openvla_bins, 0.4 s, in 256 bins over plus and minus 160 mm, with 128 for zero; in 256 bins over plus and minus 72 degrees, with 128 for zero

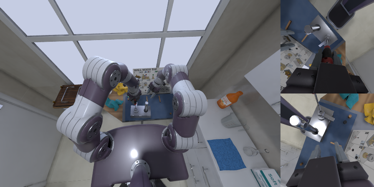R 90 12 859, -34 68 65, -57 -70 43, 48. L -41 56 740, 1 54 84, -79 52 -33, 33. Base. Camera 927, 0 -54 -84

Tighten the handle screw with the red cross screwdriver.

128 128 128 128 128 128 131 128 128 129 128 85 61 64 128 128 128
